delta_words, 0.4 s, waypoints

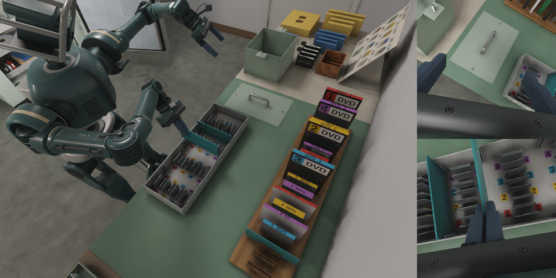R -144 758 619, 50 81 -32, -54 0 -84, 3. L -1 599 960, 68 71 -17, -24 0 -97, 110. Base. Camera 892, -6 79 61, 100 7 0

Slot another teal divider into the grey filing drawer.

R right 2 down 23 near 1 tipaway 0 close 3 L right 0 B500500500
